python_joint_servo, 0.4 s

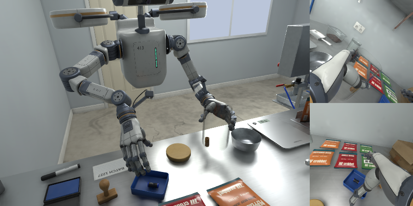R joints 69 45 -85 90 28 -45 96, 605 -143 115, 31 36 -88, 93 -33 19, 96, tips 15 -30 112, 21 122 114, 4 122 115, -12 122 112, -28 115 94. L joints 3 26 -18 107 -17 -21 120, 542 131 154, 68 -71 -20, -73 -67 -12, 94, tips 14 4 124, 20 -108 119, 3 -102 126, -14 -103 123, -28 -105 101. Torso joints 678. Camera 1068 -239 526, -88 24 -42, 29 96 -6
right.servo_j([1.213, 0.783, -1.483, 1.575, 0.496, -0.782, 1.668])
right.gripper.move(0.096)
right.move_thumb(0.015, -0.030, 0.112)
right.move_index(0.021, 0.122, 0.114)
right.move_middle(0.004, 0.122, 0.115)
right.move_ring(-0.012, 0.122, 0.112)
right.move_little(-0.028, 0.115, 0.094)
left.servo_j([0.050, 0.453, -0.310, 1.876, -0.295, -0.369, 2.090])
left.gripper.move(0.094)
left.move_thumb(0.014, 0.004, 0.124)
left.move_index(0.020, -0.108, 0.119)
left.move_middle(0.003, -0.102, 0.126)
left.move_ring(-0.014, -0.103, 0.123)
left.move_little(-0.028, -0.105, 0.101)
torso.move(0.678)

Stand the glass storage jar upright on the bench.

right.servo_j([1.255, 0.730, -1.524, 1.725, 0.623, -0.920, 1.575])
right.move_thumb(0.015, -0.027, 0.114)
right.move_index(0.021, 0.116, 0.117)
right.move_middle(0.004, 0.117, 0.119)
right.move_ring(-0.012, 0.118, 0.115)
right.move_little(-0.028, 0.114, 0.094)
left.servo_j([0.009, 0.375, -0.231, 1.731, -0.347, -0.178, 2.093])
left.gripper.move(0.078)
left.move_thumb(0.014, -0.027, 0.125)
left.move_index(0.020, -0.101, 0.121)
left.move_middle(0.005, -0.081, 0.126)
left.move_ring(-0.013, -0.098, 0.124)
